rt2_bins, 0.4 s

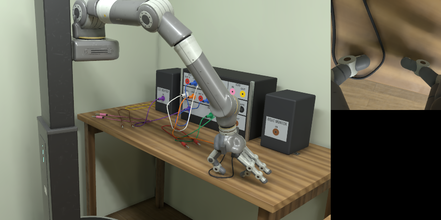R 416 -562 15, 23 1 -97, 52 -85 11, 55, tips 0 -41 162, 30 123 159, 0 37 165, -30 125 157. Camera -419 -1528 599, 47 84 -27, 88 -48 3

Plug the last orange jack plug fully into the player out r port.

0 139 147 170 133 132 95 206 128 138 125 128 128 128 128 119 128 128 128 128
